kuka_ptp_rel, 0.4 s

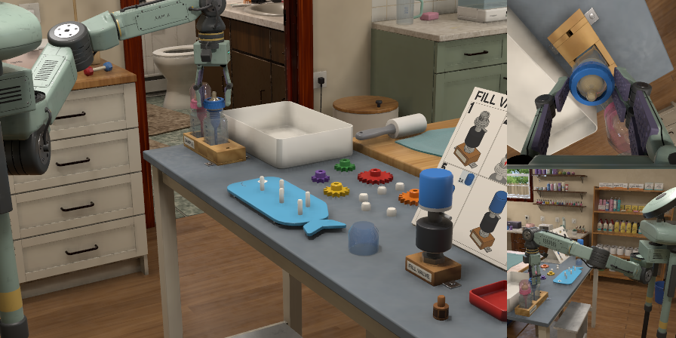R joints -44 114 90 65 -112 -100 -62, 824 92 149, 0 0 -100, -62 78 0, 56. Torso joints 612. Base. Camera -526 -1539 642, 64 71 -31, 73 -68 -3

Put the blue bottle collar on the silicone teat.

PTP_REL {A1 0.03, A2 1.14, A3 2.05, A4 -0.07, A5 -1.78, A6 1.28, A7 -13.59}
GRIP(50.9)
